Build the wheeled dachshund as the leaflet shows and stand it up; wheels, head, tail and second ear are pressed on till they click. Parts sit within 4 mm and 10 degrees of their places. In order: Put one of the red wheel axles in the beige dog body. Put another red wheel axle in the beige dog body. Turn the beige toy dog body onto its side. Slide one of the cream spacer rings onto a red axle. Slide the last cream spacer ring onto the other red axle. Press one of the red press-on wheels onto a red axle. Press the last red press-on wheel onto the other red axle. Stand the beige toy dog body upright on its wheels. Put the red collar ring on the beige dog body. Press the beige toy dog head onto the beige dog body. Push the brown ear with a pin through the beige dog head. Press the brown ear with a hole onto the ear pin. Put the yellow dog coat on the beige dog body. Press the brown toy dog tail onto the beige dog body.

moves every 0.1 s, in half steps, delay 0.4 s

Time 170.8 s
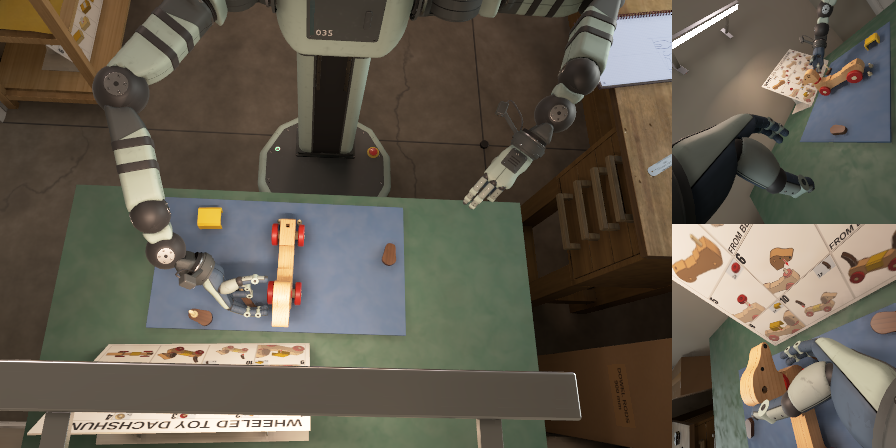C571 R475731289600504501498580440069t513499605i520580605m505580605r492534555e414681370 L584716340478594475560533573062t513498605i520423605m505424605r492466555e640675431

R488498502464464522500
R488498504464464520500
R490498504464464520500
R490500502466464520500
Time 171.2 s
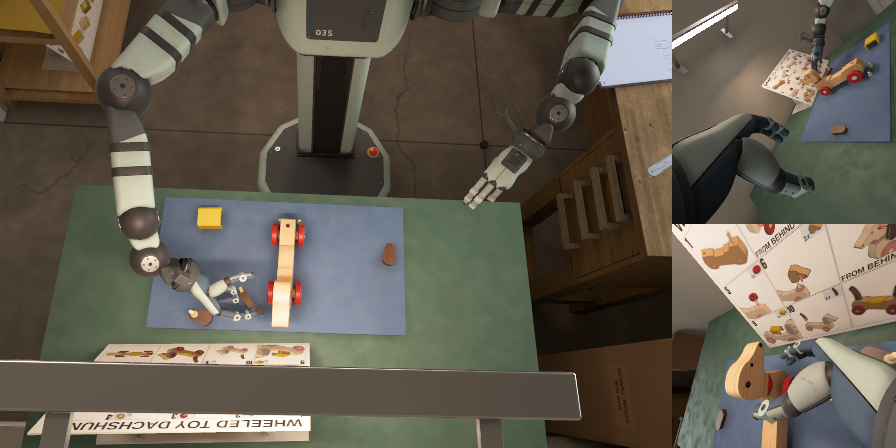C571 R471732289596520521503565424069t513499605i520580605m505580605r492534555e417678368 L584716340478594475560533573062t513498605i520423605m505424605r492466555e640675431

R492498502466462520500
R492498504466462520500
R492500504464464518500
R492500506464464518500
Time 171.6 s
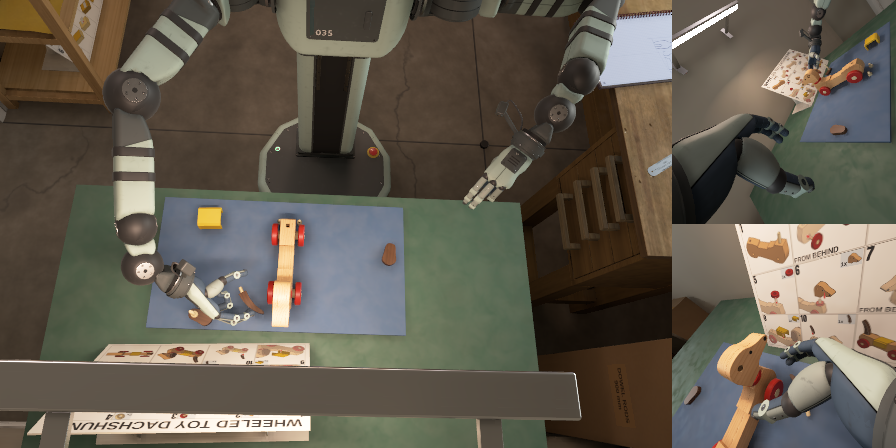C571 R468732290584541536516545412069t513499605i520580605m505580605r492534555e422676364 L584716340478594475560533573062t513498605i520423605m505424605r492466555e640675431

R490500506466462518500
R492498506466462518500
R492498506466460518500
R492500506466460516500
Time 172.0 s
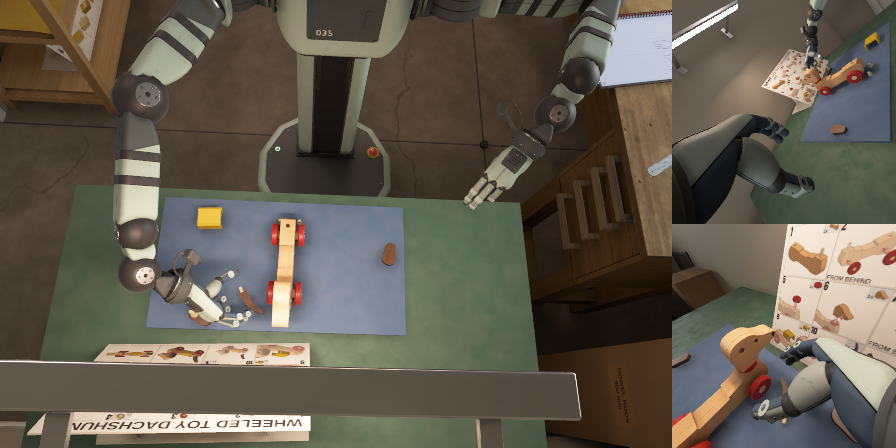C571 R466733290565562543535525410069t513499605i520580605m505580605r492534555e426673362 L584716340478594475560533573062t513498605i520423605m505424605r492466555e640675431

R492500508466462516500
R490500508466462516500
R492500508466460516500
R492502508468460516500
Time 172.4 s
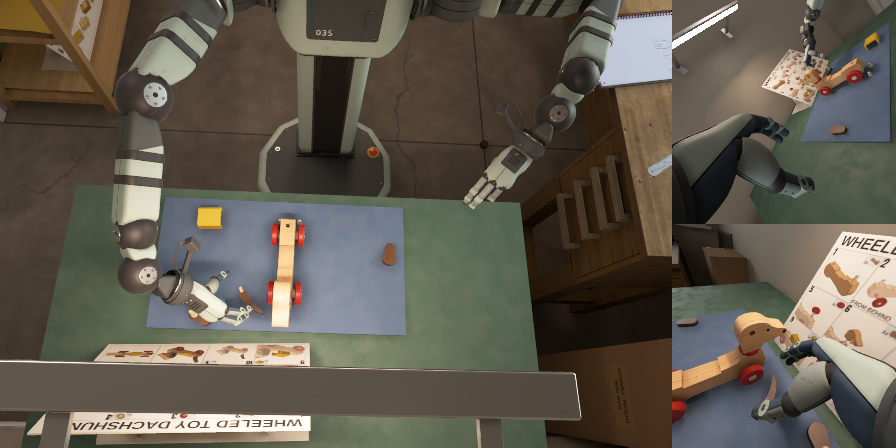C571 R464734290544580541558510419069t513499605i520580605m505580605r492534555e429671360 L584716340478594475560533573062t513498605i520423605m505424605r492466555e640675431

R490502510468460514500
R488502510468458514500
R488502510468458514500
R488504510468458514500
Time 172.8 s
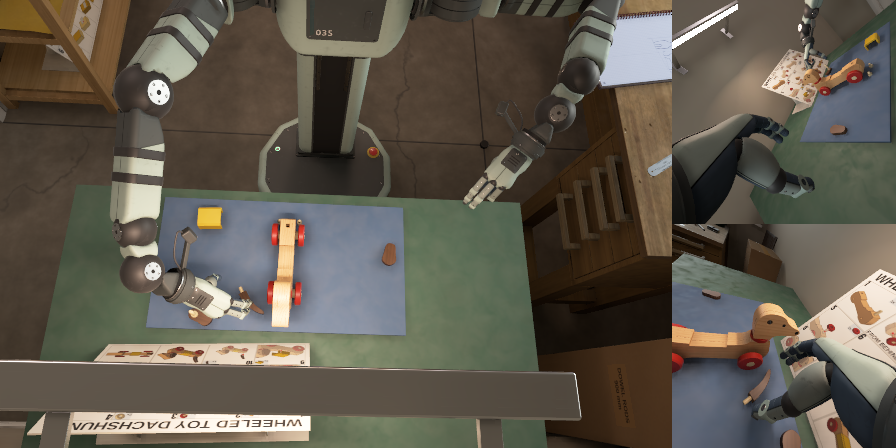C571 R462735291524593529578500437069t513499605i520580605m505580605r492534555e430667360 L584716340478594475560533573062t513498605i520423605m505424605r492466555e640675431

R486504510470460514500
R490502508480474510500
R496500504492490504500
hold
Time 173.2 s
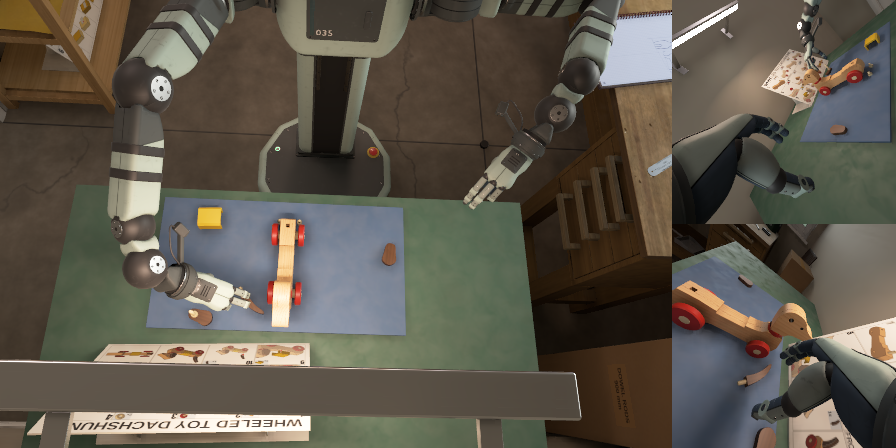C571 R459736292508599511593497463069t513499605i520580605m505580605r492534555e431663360 L584716340478594475560533573062t513498605i520423605m505424605r492466555e640675431

hold
hold
B505493500
B514481500
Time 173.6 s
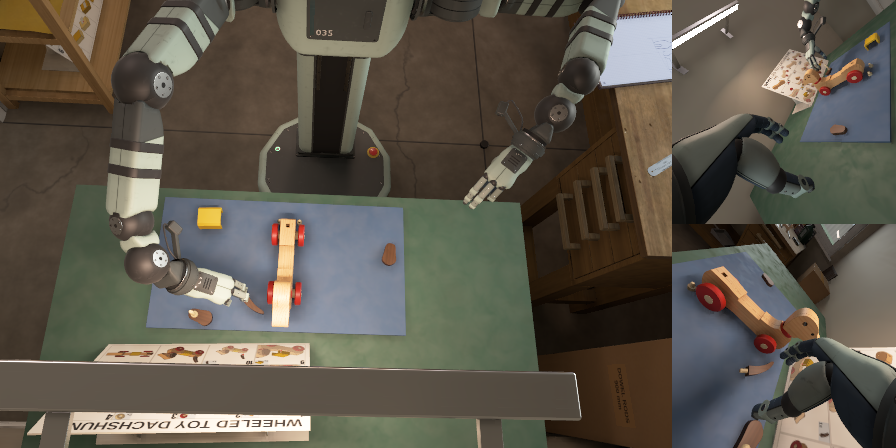C571 R457737292501600500598499479069t513499605i520580605m505580605r492534555e431660360 L584716340478594475560533573062t513498605i520423605m505424605r492466555e640675431

B522468501
R486508496500500498500 B525464501
B522468500
B514480500
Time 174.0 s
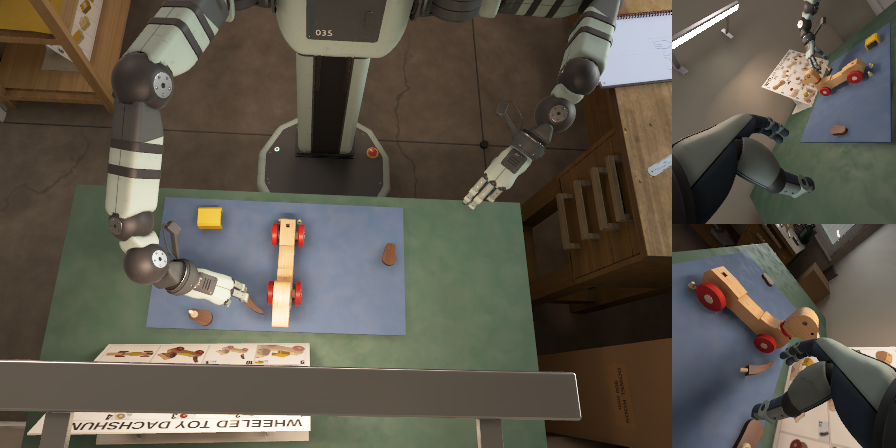C571 R457736291501600499598499478069t513499605i520580605m505580605r492534555e431660360 L583716339477594475560534573062t513498605i520424605m505424605r492466555e639675430

hold
hold
hold
hold
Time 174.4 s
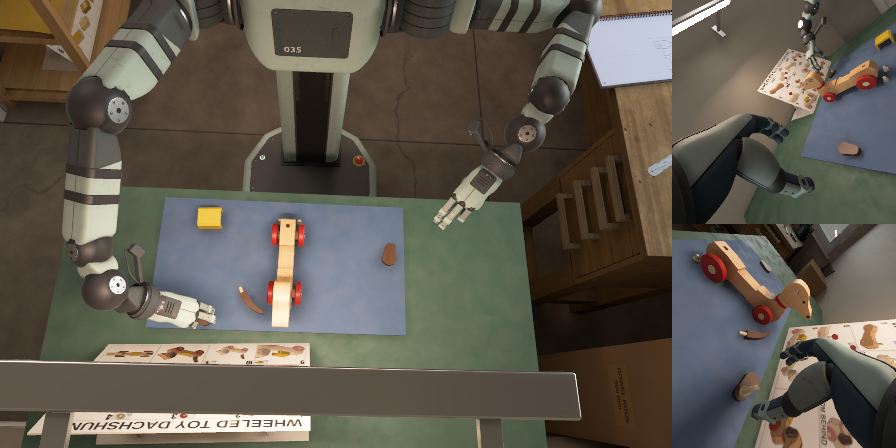C571 R440738280502600500598498478069t513499605i520580605m505580605r492534555e417661350 L566716328479595476560532573062t513498605i520423605m505424605r492466555e626675421

hold
hold
R496500502
hold
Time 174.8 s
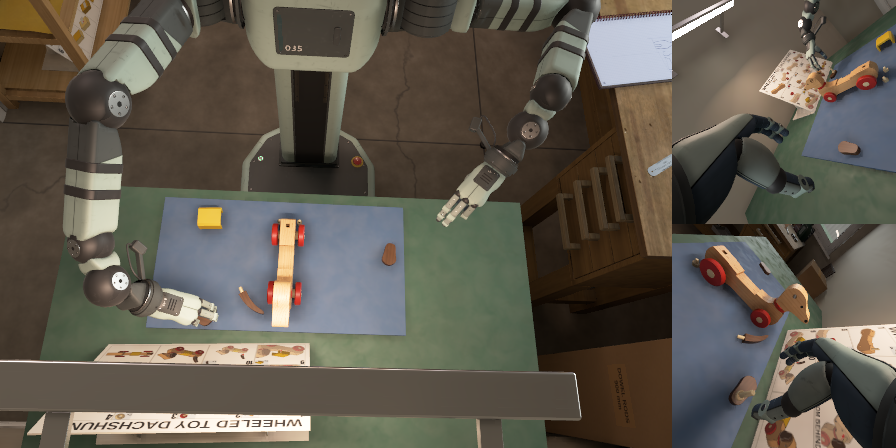C571 R443736282501600499598499479069t513499605i520580605m505580605r492534555e416659349 L570715331477594474560534573062t513498605i520423605m505424605r492466555e624675421

hold
hold
R500516502500504500500t500502500i500499500m500499500
R502536502502510500500
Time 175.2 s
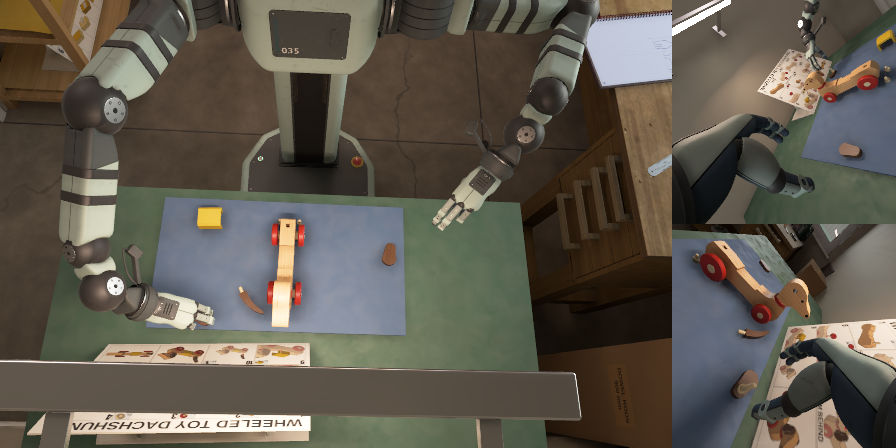C571 R441737281501600500598499479069t513499605i520580605m505580605r492534555e416660349 L568716329478594475560533573062t513498605i520423605m505424605r492466555e624675420

R504552504502514502500t500508501i500497501m500496500r500500499
R506556506500514502500t500501500i500498500m500498500r500500501
R504556506500510500500t500505500i500498500m500498500r500499500
R500554504500504500500t500498500i500502500r500500501
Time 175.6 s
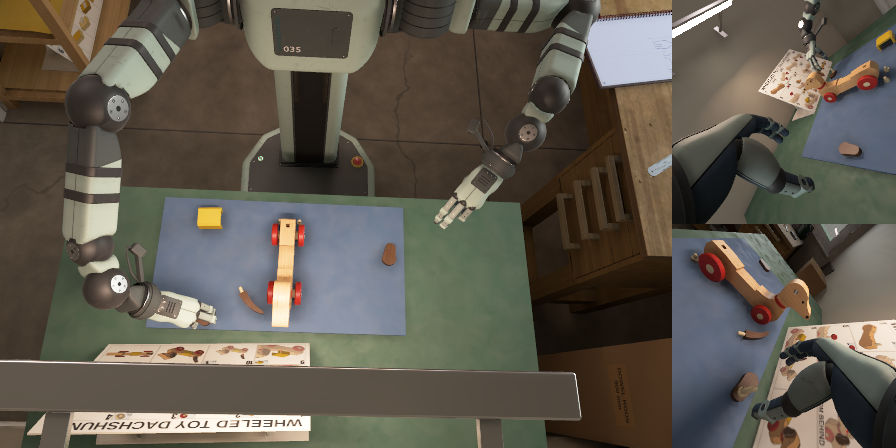C571 R442739281501600500597499477067t513500605i520579605m505580605r492534555e416660349 L568716329478594475560533573062t513498605i520423605m505424605r492466555e624675420

R498546502t499500500i500501500m500499500
R498536502t500497500m500500499
R498518502
Rm500501500
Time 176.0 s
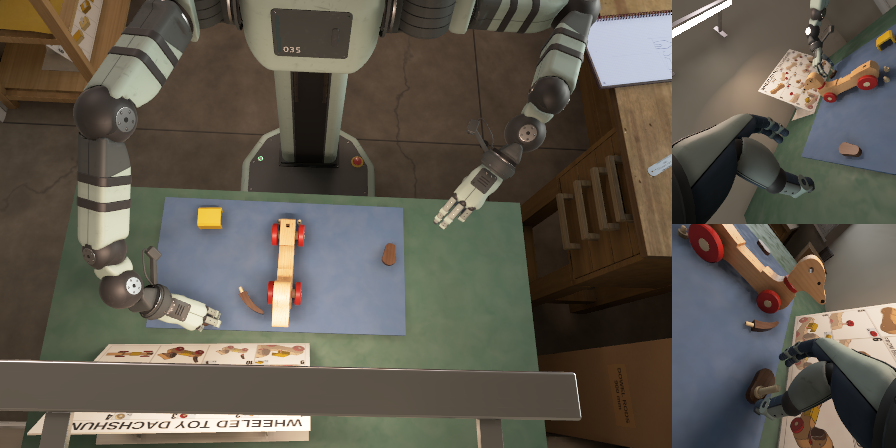C571 R443750282501600501595500469060t513504605i520577606m505577605r492534555e417666348 L568716329478594475560533573062t513498605i520423605m505424605r492466555e624675420

hold
hold
Rm500498500 Lt500498500i500502500m500502500
Rt500503500i500497500m500495500 Lt500495500i500505500m500505500
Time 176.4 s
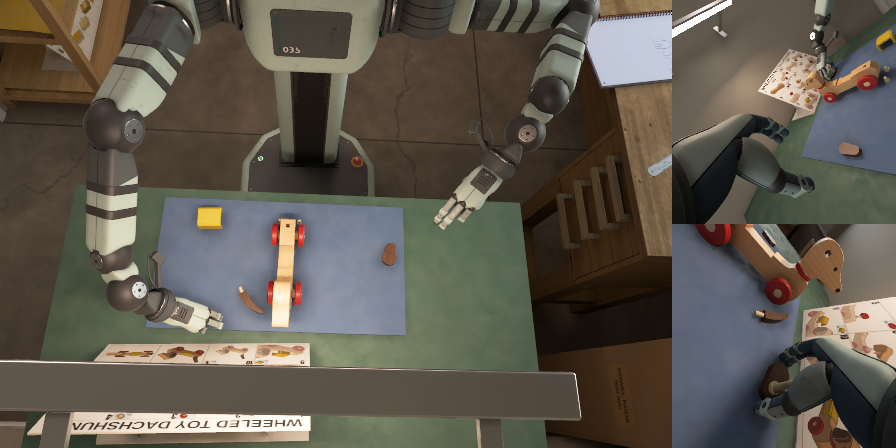C571 R443757282500600501595500469063t513502605i520578606m505577605r492534556e418673347 L568716329478594475560533573062t513498605i520423605m505424605r492466555e624675420

hold
Rm500495500 Lt500495500i500505500m500505500
R500498504t500503500i500497500m500495500 Lt500495500i500505500m500505500
Rt500503500i500497500m500495500 Li500505500m500505500
Rm500495500 Lt500496500
Rt500503500i500497500m500495500 Lt500496500
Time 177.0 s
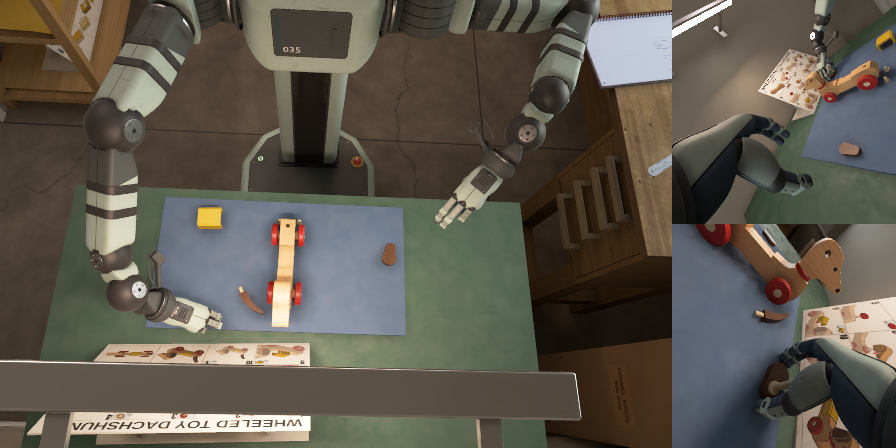C571 R443757282500600501595500469058t513504605i520575606m505573605r492534556e418673347 L568716329478594475560533573053t513494605i520428605m505428605r492466555e624675420

Rt500503500i500497500m500495500 Lt500499500
Rt500498500i500497500m500500499 Lt500499500i500501500m500501500
Ri500496500m500501500 Lm501500500
Ri500496500 Lm500499500
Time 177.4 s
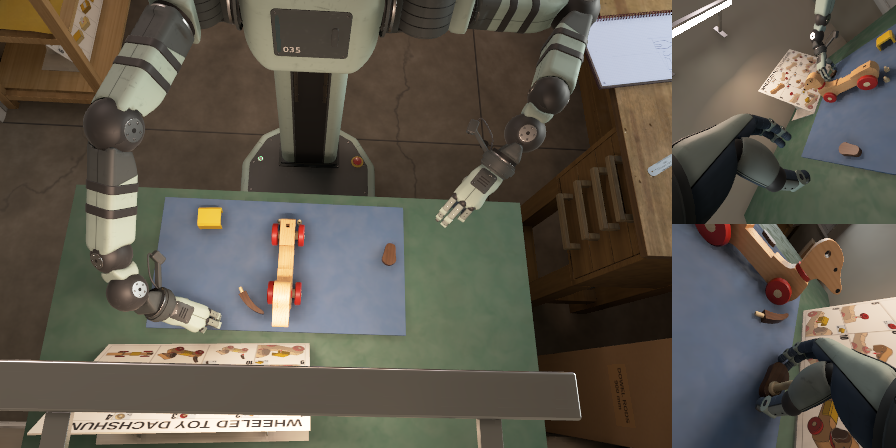C571 R443757282500600501595500469051t513506605i520572606m505568605r492534556e418672347 L568716329478594475560533573044t513489605i520433605m505433605r492466555e624675420

Ri500496500 Lm500499500
Rt500499500i500495500
R500496502i500494500 L496498502500500502500
R502480504t500499500i500494500 L482492500506498508500
R506464508502504500500t500504500i500499499m500498499 L464486496512496518500
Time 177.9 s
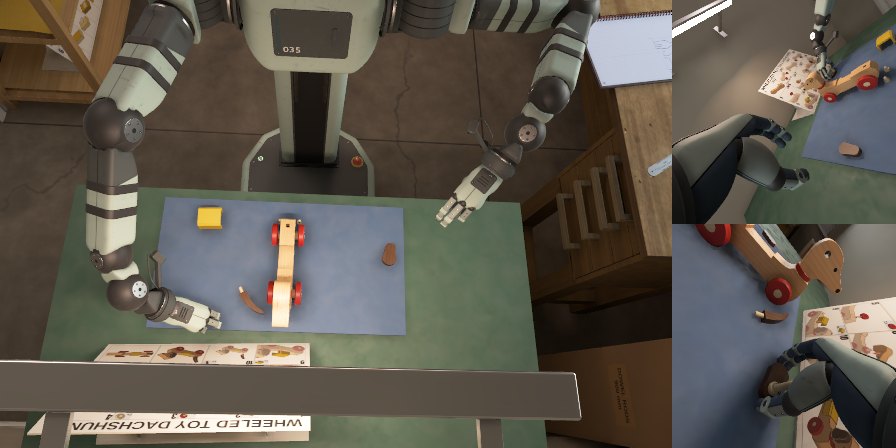C571 R443757282500600501595500469050t513505605i520568606m505568605r492534556e418672347 L568716329478594475560533573042t513488605i520434605m506434605r492466555e624675420

R520452516514520498500t500510500i499498499m500496499r500500498 L446478492520492530500
R534452524526534496500t501516500i499496499m500493499 L436476490526490540500
R542452528532542494500t501513499i499494499r500500497 L432476490528490546500
R542456528534544494500t501512499i499491499m500494499 L434478490530488548500
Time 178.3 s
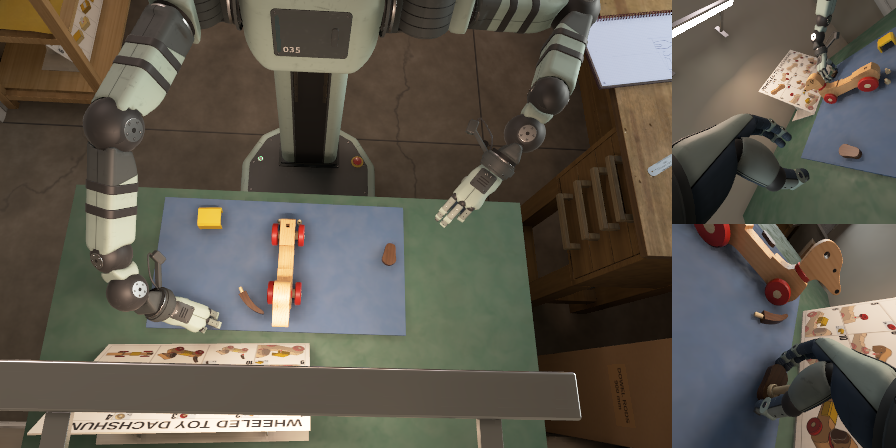C571 R443756282500600501595500469050t513503605i520563606m505568605r492534556e418671347 L567715329476594476559534574042t513488605i520434605m505433605r492466555e624675420

R540458528536546494500r500500498 L436478490530488550500
R536460526536544494500r500500498 L438478492528488550500
R534462524536544492500t501513500r500500498 L438482492528490550500
R534464524536544492500 L438482492528490548500
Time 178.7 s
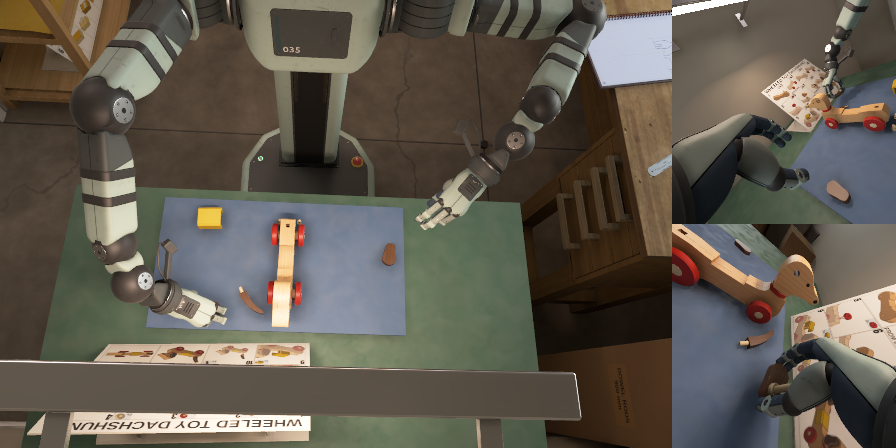C571 R450746286504599515587504451046t513506605i520564605m505565605r492534554e418659348 L554711327453588489544534583042t513488605i520434605m505433605r492466555e624672412

R532466524536544492500r500500498 L438482492526490550500
R530466524536542494500 L436482494526488550500
R530468524538542492500 L434482494526488550500
R530468524538542492500t501513499r500501498 L430480493526490550500
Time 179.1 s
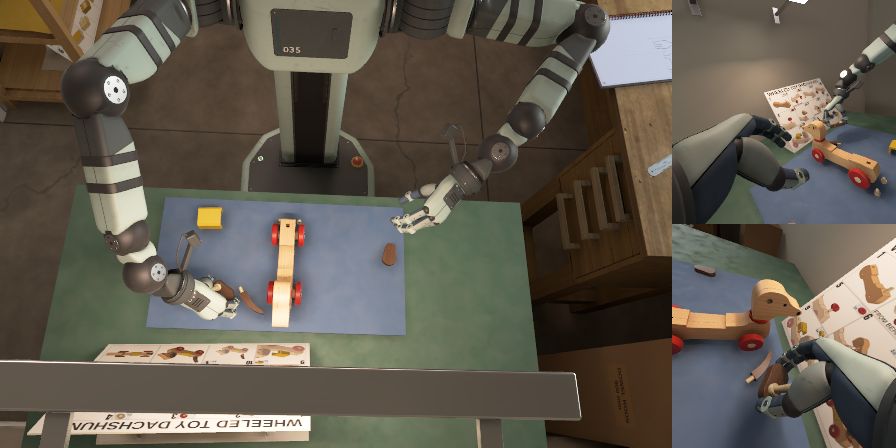C571 R458738292517591537568517428045t513506605i520563606m505564605r492534551e418651350 L540706325425566501526528593042t513488605i520434605m505433605r492466555e624671404

R528470524538542492500 L428480493524490548500
R530468524538542492500 L430482493522490544500
R530470524538542492500 L444484496516492532500
R530470526538542490500r500501499 L460488498510496520500
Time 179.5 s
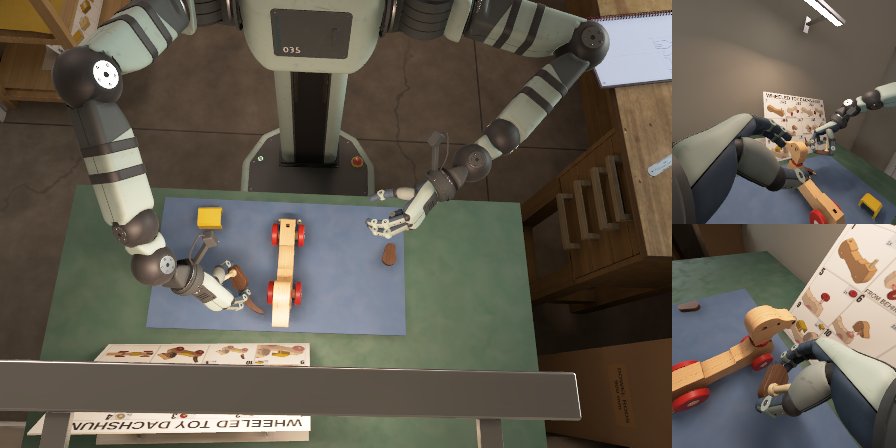C571 R466730297535578552544535417045t513506605i520563606m505564605r492534549e417647352 L526701323407535504510515598042t513488605i520434605m505433605r492466555e621671394

R530470528538540490500 L480492502504498510500
R530468528538540490500
R532468528538540490500
R532468528538540490500
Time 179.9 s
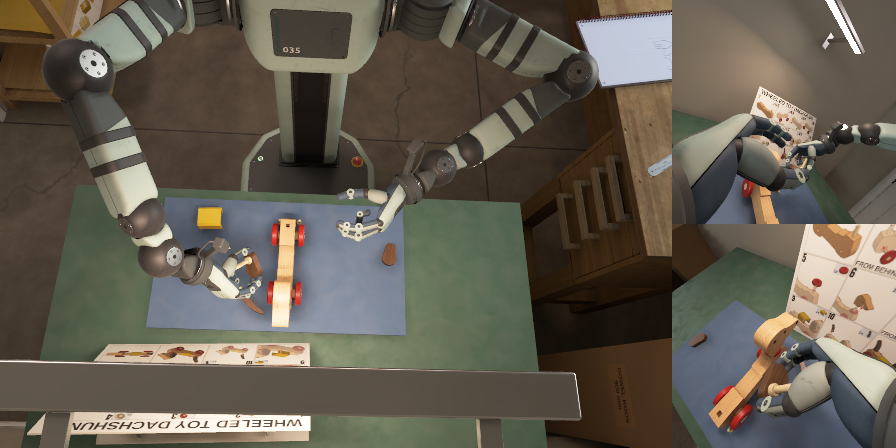C571 R473724301556560557522556420045t513506605i520563606m505564605r492535548e414645354 L513697321400505501501501600042t513488605i520434605m505433605r492466555e616674381

R532468528540540490500
R532468530540540488500e472514512
R534466532540540488500e470518512
R536464534538540488500
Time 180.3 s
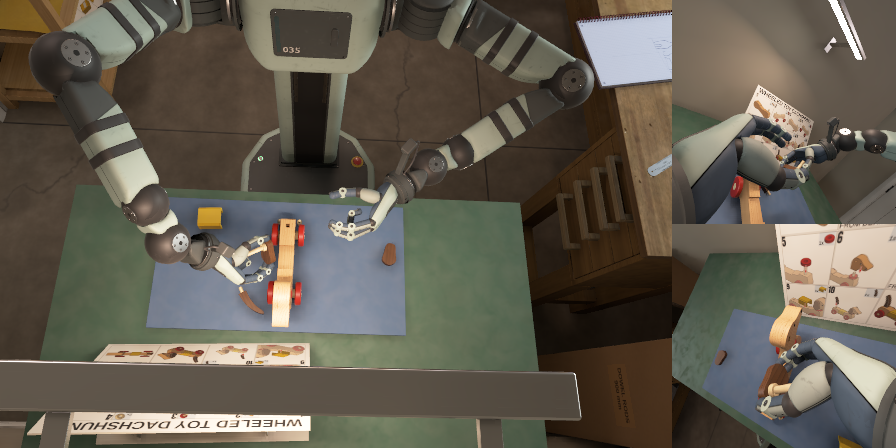C571 R480717307576540551505575435045t513506605i520563606m505564605r492536547e409645357 L510696321400501500500499600042t513488605i520434605m505433605r492466555e614675379

R538462534538540488500
R540462534538538486500
R542462534538536486500
R540464534534534488500
